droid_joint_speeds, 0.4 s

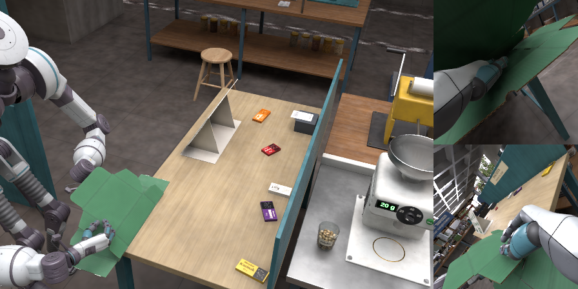R joints 34 37 -8 100 112 -67 12, 599 -167 882, -41 89 -19, 91 41 -6, 7, tips 21 43 154, 29 70 155, 6 72 155. L joints 36 32 -56 127 -18 -68 55, 531 -10 728, 32 -8 -95, -92 22 -33, 35, tips 73 -128 92, 38 -176 120, 6 -190 125. Torso joints 441. Base. Camera 1396 -1086 2135, -27 75 -60, 93 36 3

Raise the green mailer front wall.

[0.10, 0.00, -0.03, -0.04, -0.01, -0.02, 0.06, 0.96, 0.000, 0.003, 0.000, 0.000, 0.000, 0.000, 0.000, 0.000, 0.000, 0.00, 0.00, 0.00, 0.00, 0.00, 0.00, 0.00, 0.83, 0.000, 0.000, 0.000, -0.002, -0.002, -0.003, 0.000, 0.000, 0.000, 0.000, 0.000, 0.000, 0.000]
